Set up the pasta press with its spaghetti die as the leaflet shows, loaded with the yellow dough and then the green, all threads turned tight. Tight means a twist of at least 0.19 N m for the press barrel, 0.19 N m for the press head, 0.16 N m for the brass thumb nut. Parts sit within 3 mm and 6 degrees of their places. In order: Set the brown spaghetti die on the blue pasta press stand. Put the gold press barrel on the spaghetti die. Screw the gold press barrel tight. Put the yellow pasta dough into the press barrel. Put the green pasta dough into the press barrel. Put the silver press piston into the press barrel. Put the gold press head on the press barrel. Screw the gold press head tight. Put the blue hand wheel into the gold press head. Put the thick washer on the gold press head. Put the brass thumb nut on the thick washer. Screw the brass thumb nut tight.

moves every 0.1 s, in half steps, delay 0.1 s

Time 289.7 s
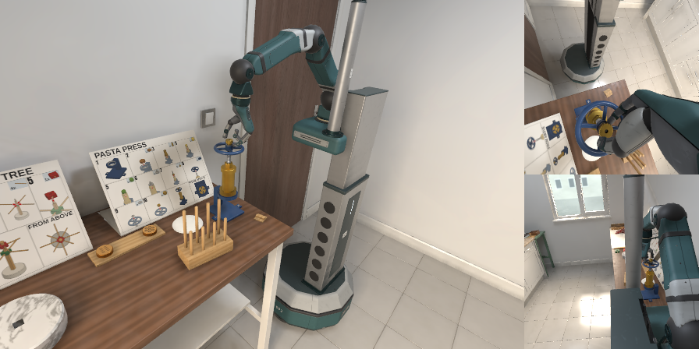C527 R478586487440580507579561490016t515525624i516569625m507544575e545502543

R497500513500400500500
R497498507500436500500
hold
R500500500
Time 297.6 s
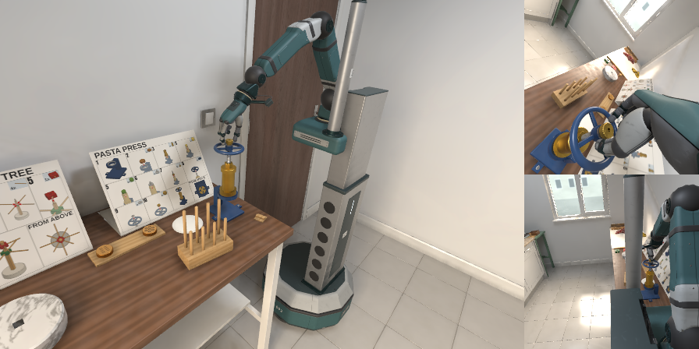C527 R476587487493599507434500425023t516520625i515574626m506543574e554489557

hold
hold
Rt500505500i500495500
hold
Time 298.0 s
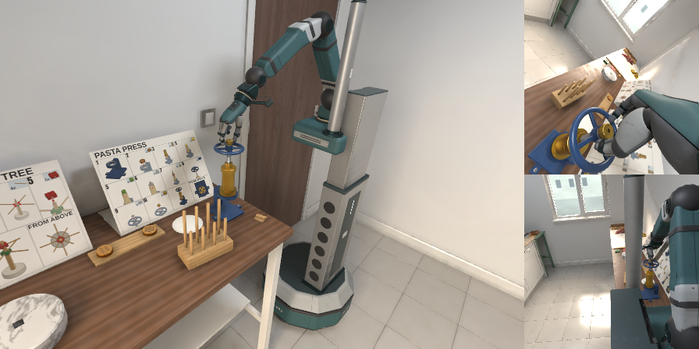C527 R476587487492599507434500425023t516520625i515574626m506543574e554489557

Rt500505500i500494500
Rt500505500i500494500
Rt500505500i500494500
Rt499500500i500494500
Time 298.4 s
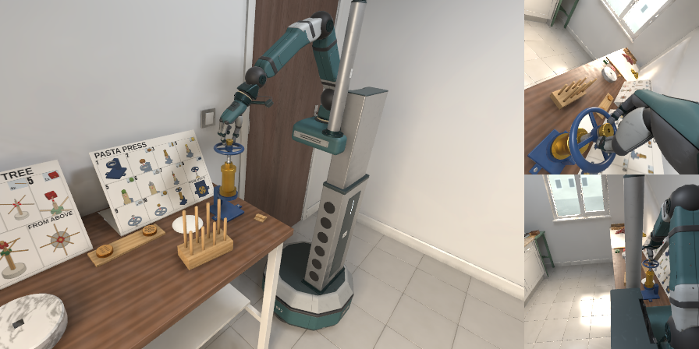C527 R476587487492599507434500425015t516525625i515567626m506543574e554489557

Ri500494500
Rt500505499i500496499
Rt501515496i502490496m500500498
Rt502523493i503483493m500500497
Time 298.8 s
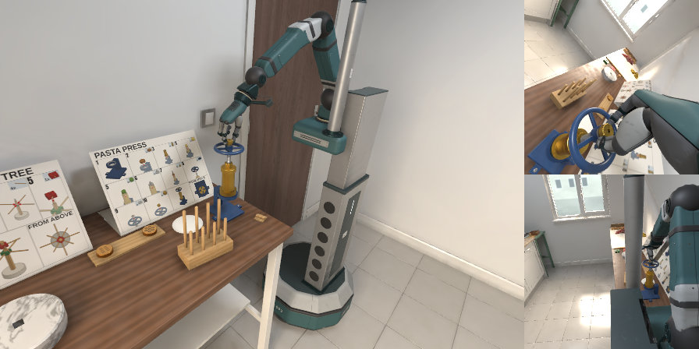C527 R476587487492599507434500425012t515525625i515562626m506544574e554489557

Rt502524492i503480492m500500497
Rt502522493m500500497
Rm500500497
Rm500500497
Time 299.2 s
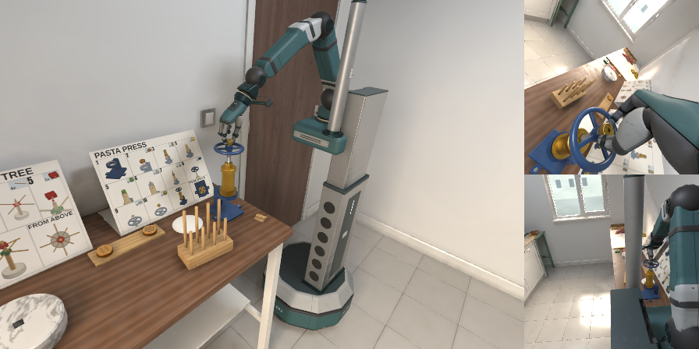C527 R476587487492599507434500425010t515528624i515562625m506544570e554489557

Rm500500497
R500498500498504498500
R498498502490520490500m500500497
R495498507482536483500
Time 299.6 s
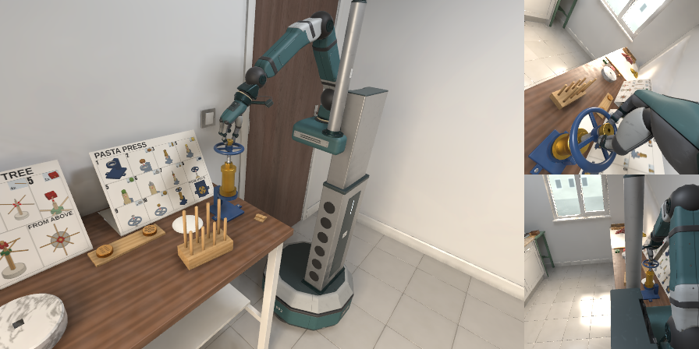C527 R476587487494600506432500427010t515528624i515562625m506544567e554489557

R495498507475546481500m500500497
R496500509473548481500
R496500509471546482500
R496500511470544484500t507522493m500501499
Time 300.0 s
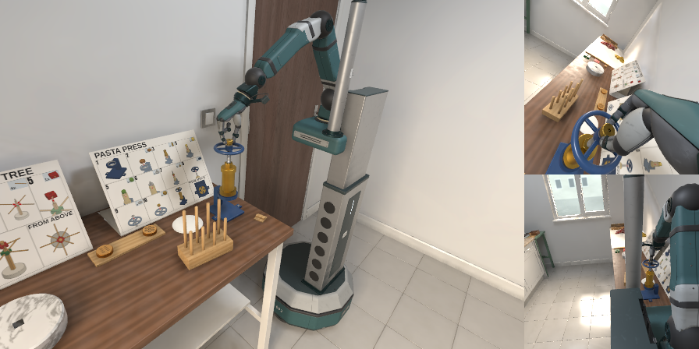C527 R476587487507599487412500452010t511528624i515562625m506544564e554489558

R499500513469542488500
R499502513471536490500t510522494
R498502511480524494500
Rt512522494
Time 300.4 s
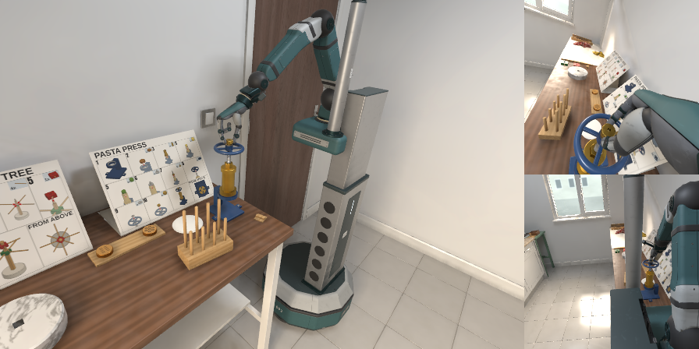C527 R476587487508593465402500478010t509529624i515562625m506545563e555488560

hold
hold
hold
R502500498
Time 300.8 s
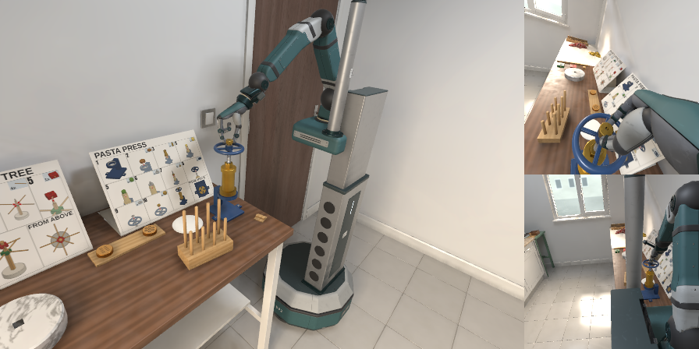C527 R476587488508593463402500480010t512529624i515562625m506545563e555488560

Rt510522493i503481493
hold
R500500498498502500500
R500500500487512499500
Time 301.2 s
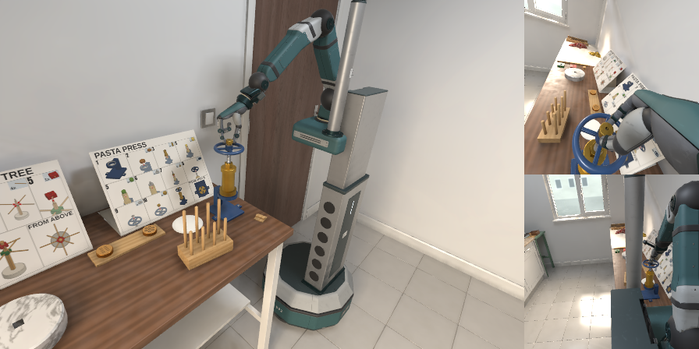C527 R476587488508592463402500480010t512529624i515562625m506545563e555487560

R502502502477522497500
R502502502481518498500t511522493
hold
R498500502
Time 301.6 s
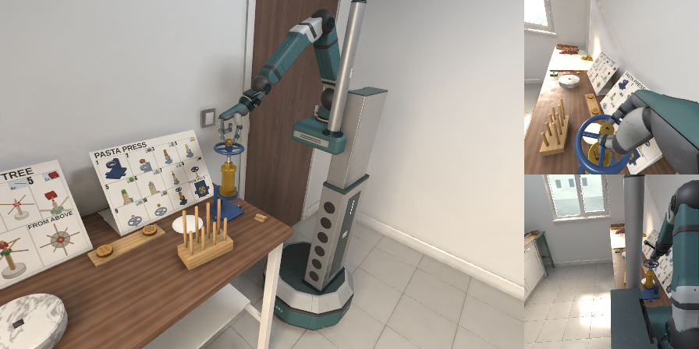C527 R476587488504587452400500491010t515529624i515563625m506545563e556487561

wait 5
R498500502
hold
hold
Rt505516495i502485495
Rt502506499i501495499
Rt500499500i500501500
Rt500497500i500503500
Rt501495500i500505500
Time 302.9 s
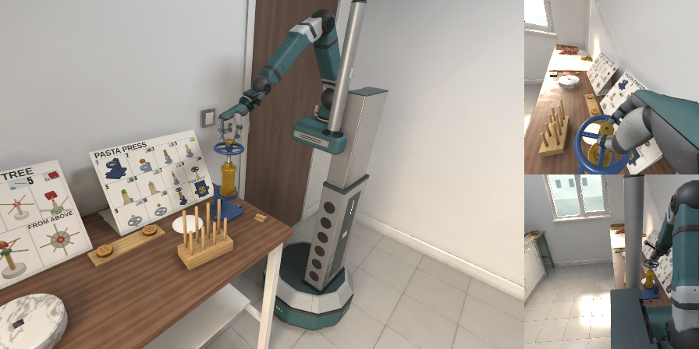C527 R476587488504587452400500491012t515527625i515564626m506545563e556487561

Rt501492500i500510500m500498503
Rt500494500i500508500m500499504
Rt499497500i500504500m500500506
Rt499500500m500500506
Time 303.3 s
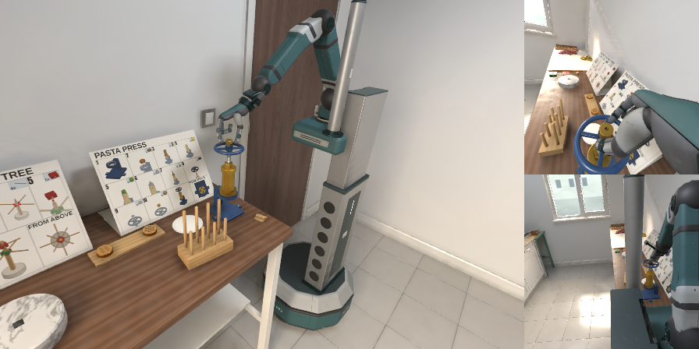C527 R476587488504587452400500491023t516520625i515573625m506544566e556487561

Rm500500506
Rm500500505
hold
hold
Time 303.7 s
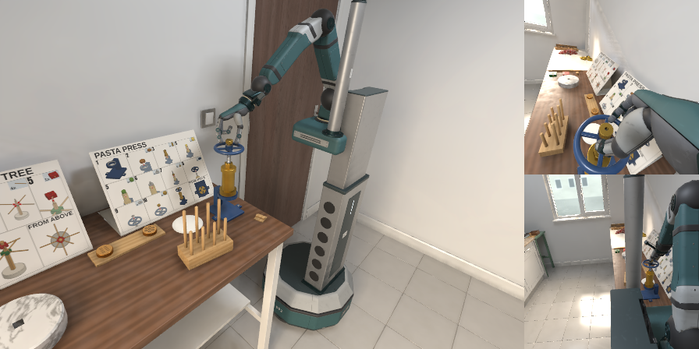C527 R476587488504587452400500491023t515520625i515573625m506544573e556487561

R500498498513486505500
R499496496525472513500
R501496494532460516500
R502498491536456517500
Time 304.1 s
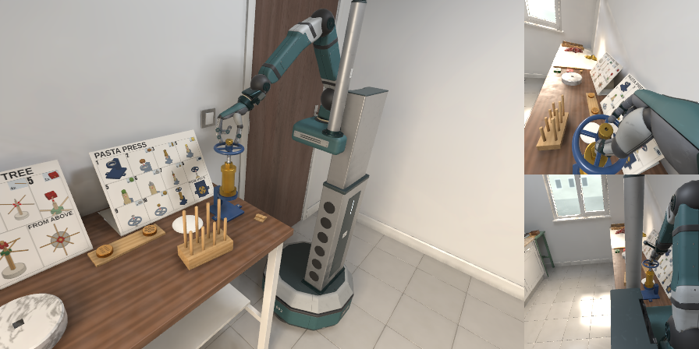C527 R476587488505592460402497481023t515520625i515573625m506544574e556487561

R502498491536454517500
R503498493536452517500
R503500493534452517500
R503500493532454516500
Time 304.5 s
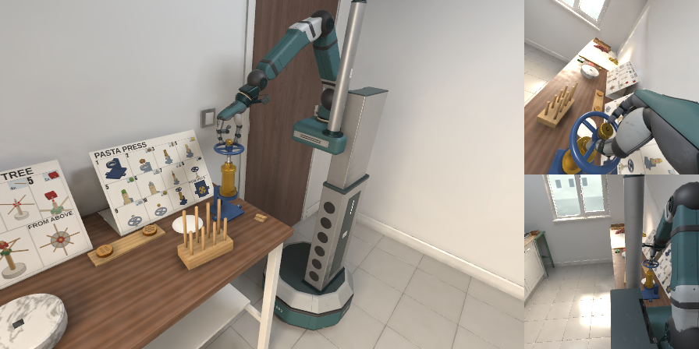C527 R476587488502599487414495449023t515520625i515573625m506544574e555488559

R503498493525462513500
R503498495518472508500
R503500497509484504500
hold
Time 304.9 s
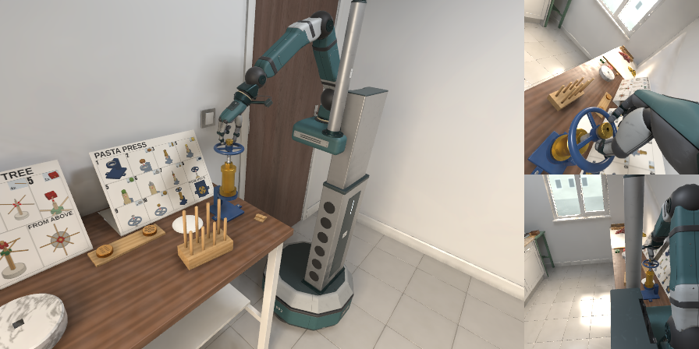C527 R476587487493600506432499427023t515520625i515573625m506544574e554489557

R500500502500500500500
R500500502500500500500
hold
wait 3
Rt500506500i500495500
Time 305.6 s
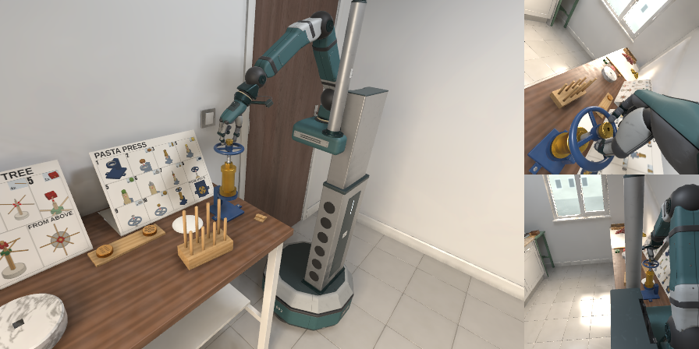C527 R476587487492599507434500425023t515520625i515573625m506544574e554489557

hold
Rt500506500i500495500
Rt500505500i500495500
Rt500505500i500495500
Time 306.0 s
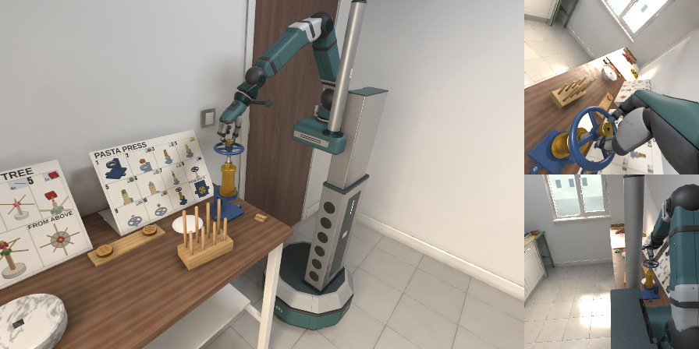C527 R476587487492599507434500425015t515526625i516568626m506544574e554489557

Rt500500499i500494500
Ri500494500
Rt500507498i500495498
Rt501516497i502489496m500500497
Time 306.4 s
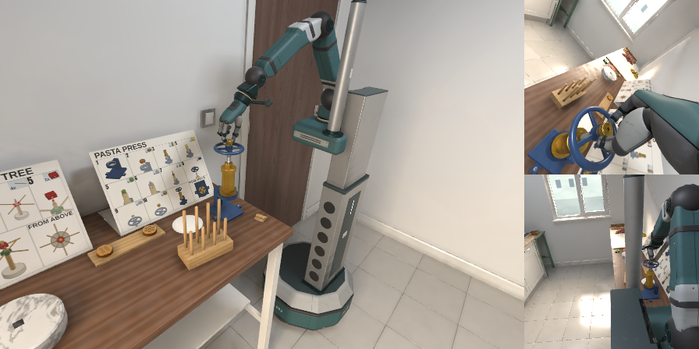C527 R476587487492599507434500425013t515526624i515564626m506544574e554489557

Rt502523494i503482493
Rt502523493i503481493m500500497
Ri503480493m500500497
Rm500500497
Rm500500497
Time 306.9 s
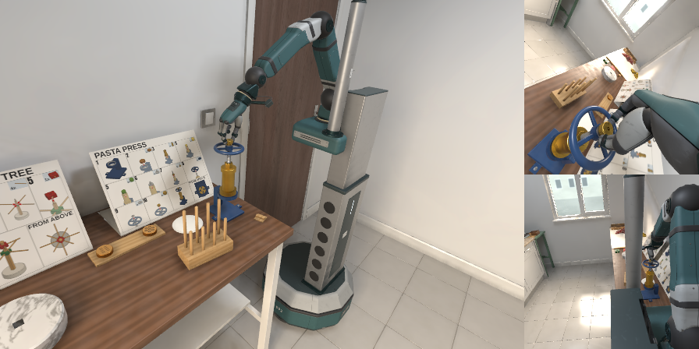C527 R476587487492599507434500425009t514529624i515563625m506544571e554489557

Rt503521493m500500497
R500498498495510495500
R498498500485528487500m500500497
R497498503477542480500
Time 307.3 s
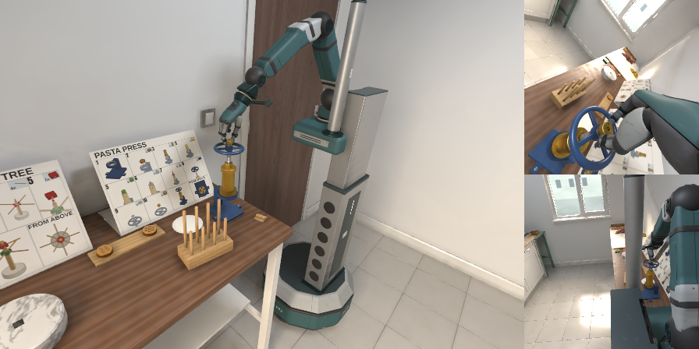C527 R476587487494600506432500427009t514529624i515563625m507544567e554489557

R497498503473548479500t505522493m500500497
R497500505471546482500
R495500507470546484500
R496500509468544486500t509522493i503481493m500501499
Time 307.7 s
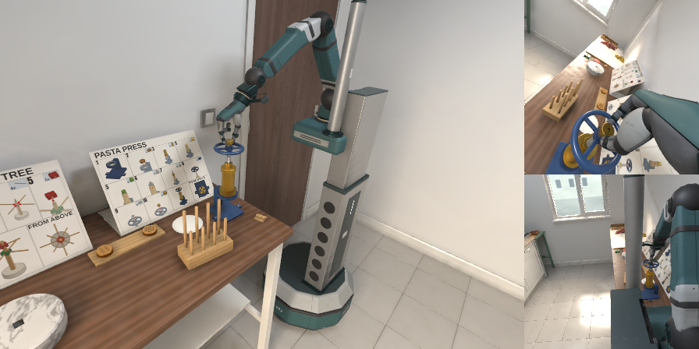C527 R476587487507599488412500452009t510529624i515563625m507544564e554489558

R498500509469540488500
R498502509476530493500t513522493
R497502507487516497500
R498500502
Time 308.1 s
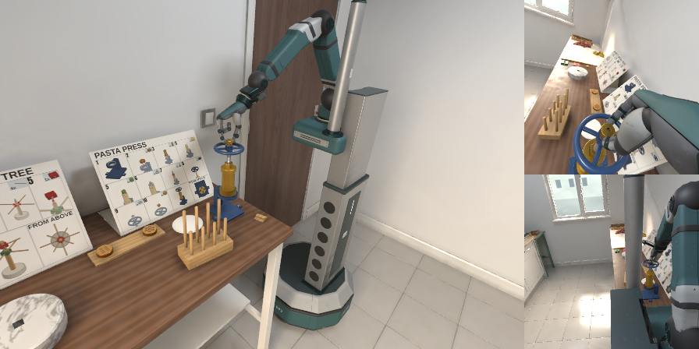C527 R476587488508593465403500477009t508530624i515563625m507545563e555488560

hold
hold
R499500496
Rt513521493i503482493
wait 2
R502500498487512499500
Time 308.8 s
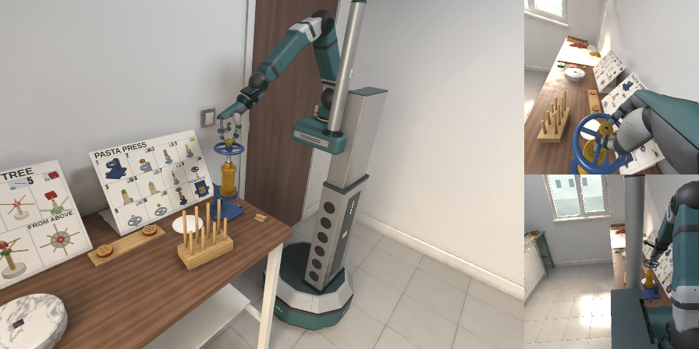C527 R476587488508593463402500480009t510530624i515562625m507545563e555488560

R502502500477522497500
R500502500481518498500t514521493i503482494
hold
R499500496498502500500
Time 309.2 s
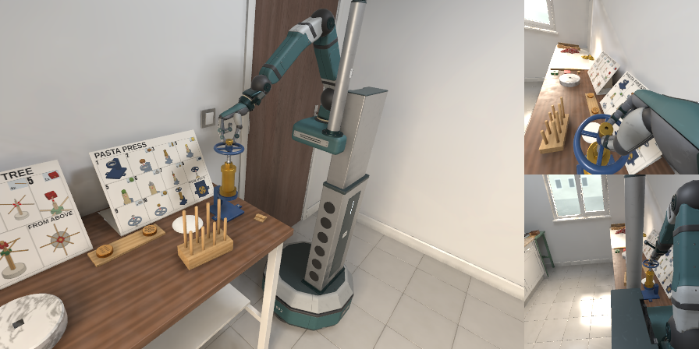C527 R476587488505588453401500490008t510531623i515563625m507545563e556487561

hold
Rt516520493
R497500497
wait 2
Rt512515496i502485495
Rt504505499i500495499
Rt500499500i500501500
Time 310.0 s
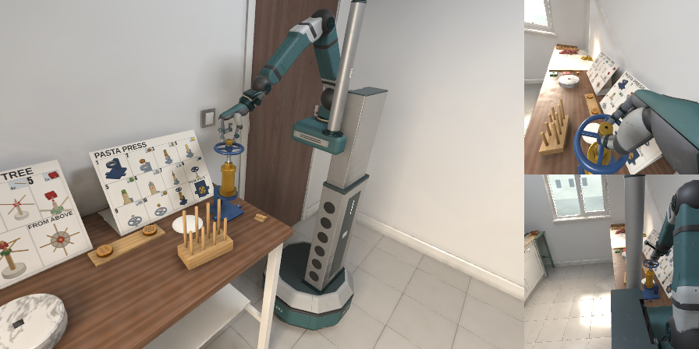C527 R476587488505588452400500491009t511531623i515564625m507545563e556487561

R497500497t501497500i500503500
Rt502495500i500505500
Rt505483501i500517500m500499505
Rt506478500i500518500m500499506
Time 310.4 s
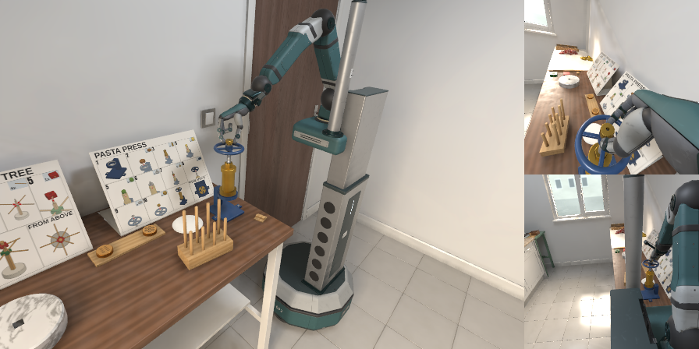C527 R476587488504587452400500491016t510525624i515569626m507545563e556487561

Rt504485500m500500506
R500500502t502495500i500505500m500500506
Ri500501500m500499505
hold
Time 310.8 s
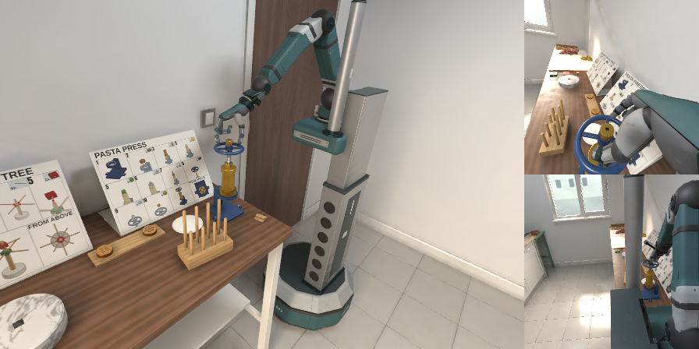C527 R476587488504588452400500491041t515508624i515585626m507544571e556487561

Rm499500502
R500496500
R500480502m500500501
R500460510500502500500
R497450535500506500500
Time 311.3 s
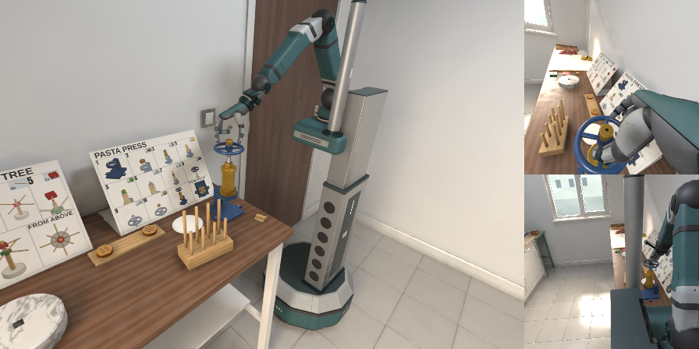C527 R476586488504588452400500491040t515509624i515584626m506544574e556487562

R497446560500510500500
R494446575500512500500
R494446577500514500500
R493452569502512500500
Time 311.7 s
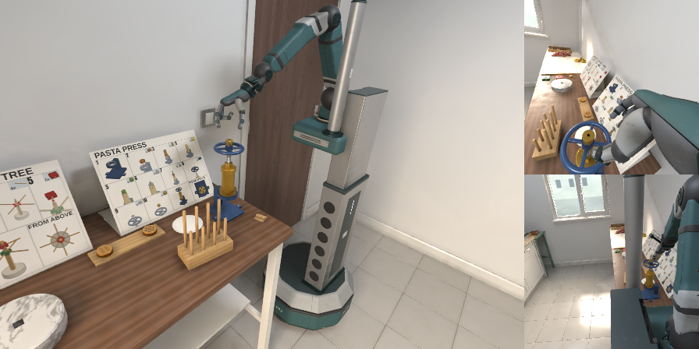C527 R475575499501587451400500497040t515509624i515584626m506543574e564482569

R494460559502510500500
R493470544502508500500
R497480531500506500500
R498490517
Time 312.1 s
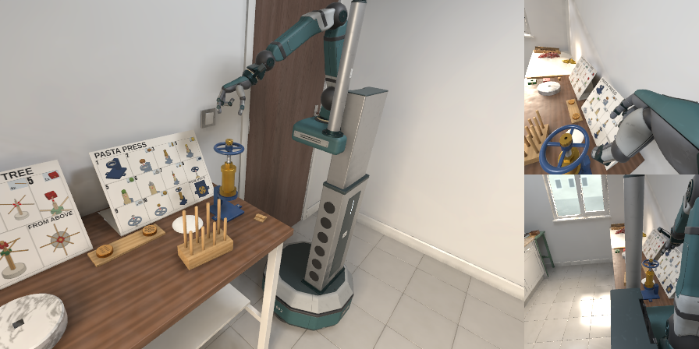C527 R474566511497587452400500505040t515509624i515584626m506543574e571479576

hold
R498498502
hold
hold
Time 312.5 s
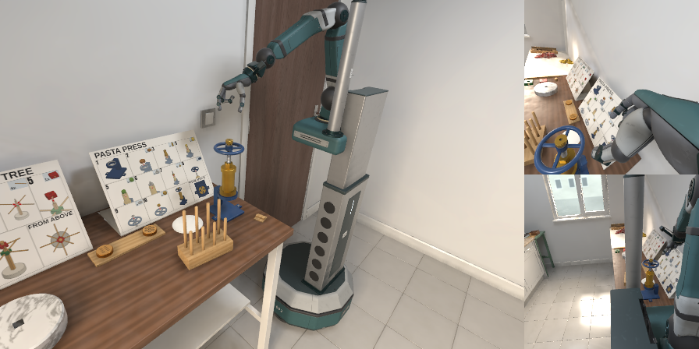C527 R474565513497588452400500506040t515509624i515584626m506543574e572479577

hold
hold
hold
hold
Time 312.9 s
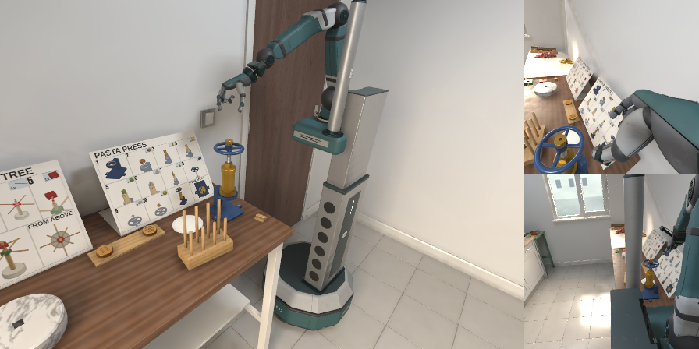C527 R474565513497588452400500506040t515509624i515584626m506543574e572479577

R500500500
hold
hold
hold
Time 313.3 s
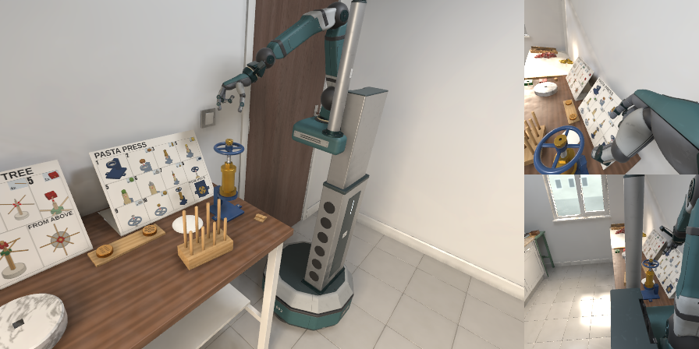C527 R474565513497588452400500506040t515509624i515584626m506543574e572479577

done
